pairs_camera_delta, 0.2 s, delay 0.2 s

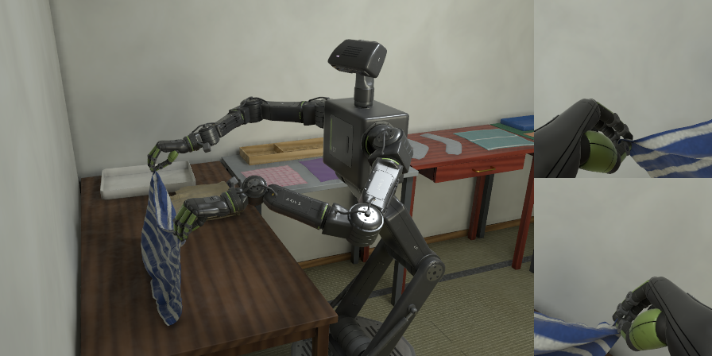R -391 -32 1746, -56 82 11, -76 -45 -46, 0, tips 15 48 120, 22 54 125, 4 54 125, -12 50 122, -28 51 110. L -222 145 1303, -54 83 11, 76 43 49, 0, tips 17 -47 121, 22 -58 126, 4 -51 124, -13 -50 122, -28 -52 109. Base. Camera 899, -1 -93 -37

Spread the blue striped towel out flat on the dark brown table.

R: position x=+38 y=+20 z=+22 rotation rx=+0.7 ry=+0.7 rz=-1.7 thumb thumb_x=+3 thumb_y=+17 thumb_z=-9 index index_x=-2 index_y=-14 index_z=-6 middle middle_x=+1 middle_y=-7 middle_z=-4 ring ring_x=+0 ring_y=+1 ring_z=+0 little little_x=+0 little_y=+0 little_z=+0 | L: position x=+38 y=+21 z=+22 rotation rx=+0.9 ry=+0.6 rz=-1.7 thumb thumb_x=+2 thumb_y=-18 thumb_z=-9 index index_x=-2 index_y=+18 index_z=-7 middle middle_x=+1 middle_y=+3 middle_z=-2 ring ring_x=+0 ring_y=+0 ring_z=+0 little little_x=+0 little_y=-1 little_z=+0 | base forward=+0 left=+0 turn_left=+0.0
